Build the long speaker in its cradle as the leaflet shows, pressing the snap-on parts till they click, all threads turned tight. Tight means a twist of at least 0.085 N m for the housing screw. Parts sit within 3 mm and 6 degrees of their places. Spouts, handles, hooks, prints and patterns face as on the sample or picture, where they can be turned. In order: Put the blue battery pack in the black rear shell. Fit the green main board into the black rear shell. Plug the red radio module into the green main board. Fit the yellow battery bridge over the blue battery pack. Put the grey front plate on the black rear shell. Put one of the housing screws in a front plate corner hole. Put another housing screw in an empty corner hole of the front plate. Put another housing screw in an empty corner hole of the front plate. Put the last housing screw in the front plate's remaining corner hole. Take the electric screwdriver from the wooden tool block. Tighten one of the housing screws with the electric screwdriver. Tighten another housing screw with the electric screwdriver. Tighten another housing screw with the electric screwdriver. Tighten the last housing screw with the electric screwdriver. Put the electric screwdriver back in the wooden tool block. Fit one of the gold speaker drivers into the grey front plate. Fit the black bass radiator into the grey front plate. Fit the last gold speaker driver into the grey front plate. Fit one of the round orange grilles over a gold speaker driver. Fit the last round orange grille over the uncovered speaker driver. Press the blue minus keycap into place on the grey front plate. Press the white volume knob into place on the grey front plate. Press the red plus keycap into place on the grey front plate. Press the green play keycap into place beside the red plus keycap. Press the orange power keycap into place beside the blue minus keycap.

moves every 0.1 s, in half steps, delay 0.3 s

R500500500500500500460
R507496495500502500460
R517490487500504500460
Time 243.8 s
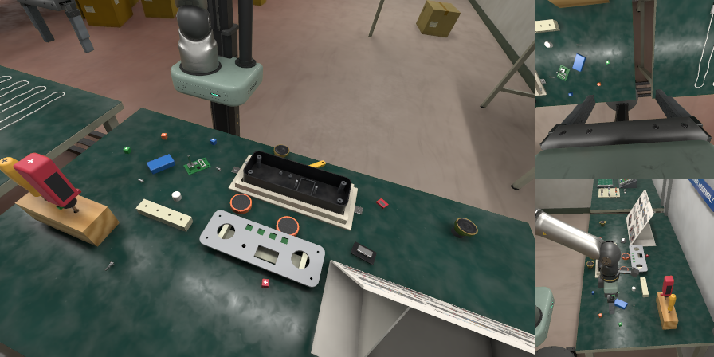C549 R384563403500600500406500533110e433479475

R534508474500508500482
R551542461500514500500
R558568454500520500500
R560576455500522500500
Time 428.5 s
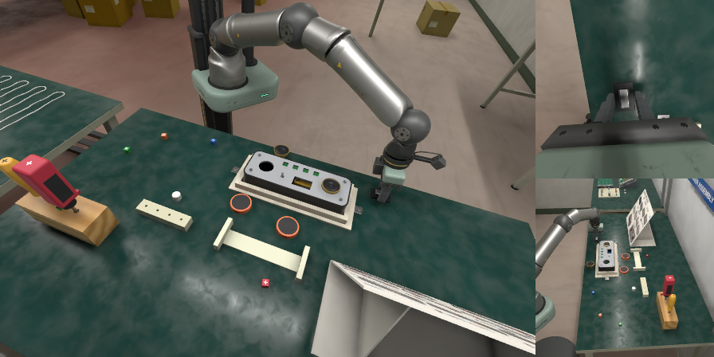C549 R591632357513599496469500405036e522548421

R500502500
hold
R500500500
R500482500
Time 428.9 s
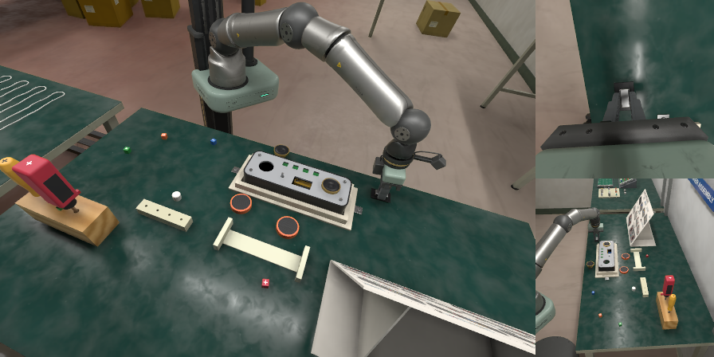C549 R591632357513599496469500405017e522548421

R496456499
R476430499
R453422499
R427434496500502500500
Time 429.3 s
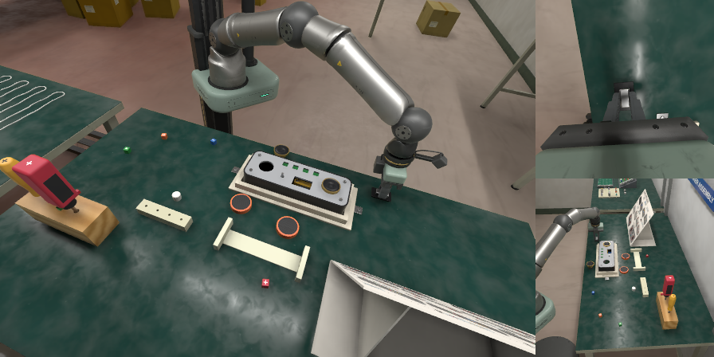C549 R591628357513599496469500405017e522546421

R407458496
R397476494500502500500
R395484496500504500500
R395488496
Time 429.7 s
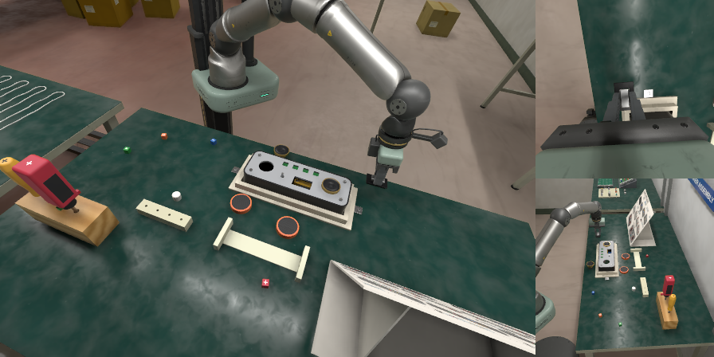C549 R576614356514599496468500405017e511530424

R393488495
R393490495502502502500
R395494496
R409506496500502500500
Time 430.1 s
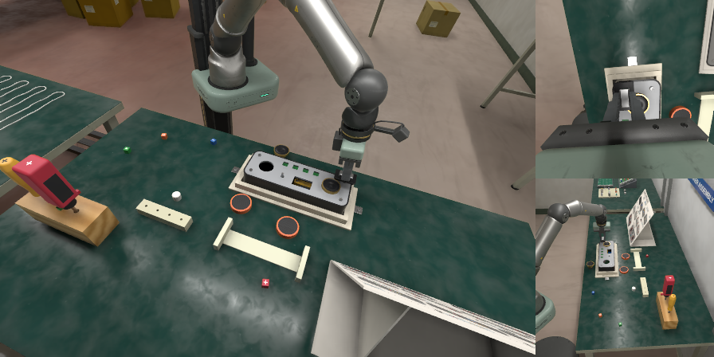C549 R553611355514599495467500406017e497518426

R427518498
R460522498
R486520497
R500514500
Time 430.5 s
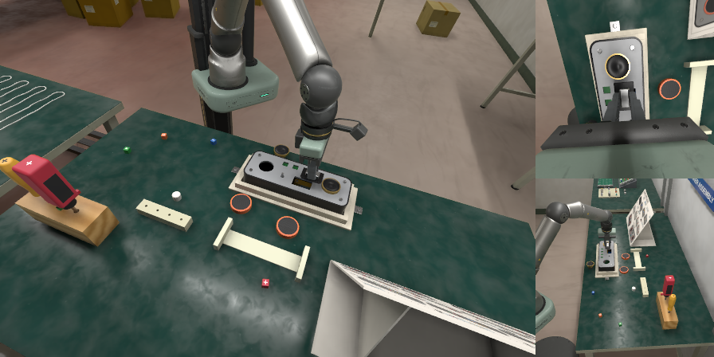C549 R533613354513599495465500406017e487513427

hold
hold
hold
hold
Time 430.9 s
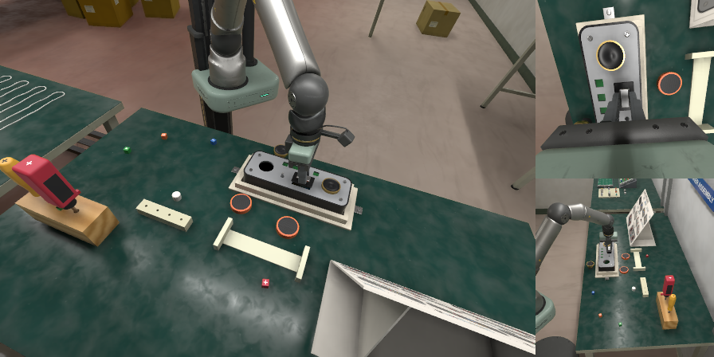C549 R531615354513599495465500406017e486514426

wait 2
R500504500
R498506500
R498508500
R500508500
R500508500
R500508500
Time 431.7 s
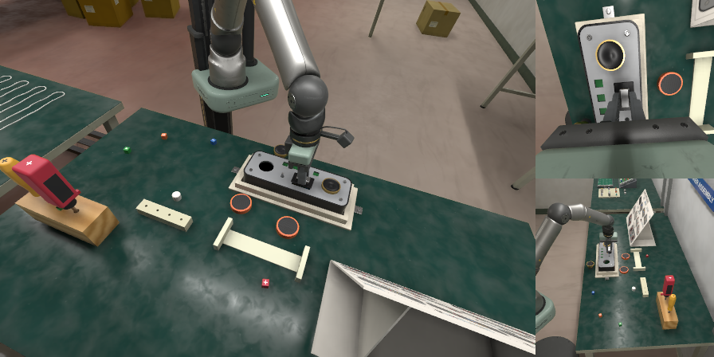C549 R531617353513599495465500406017e486514426

R500510500
R500510500
R500512500
R500516500
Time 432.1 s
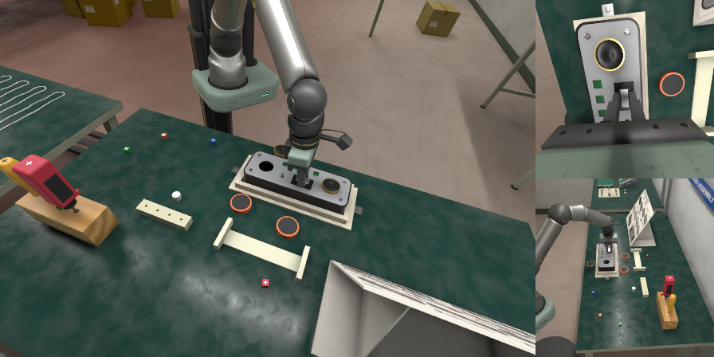C549 R531618353513599495465500406017e486515425

R500522500
R500526500
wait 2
R500518502
R500510502
R500506502
R500502502
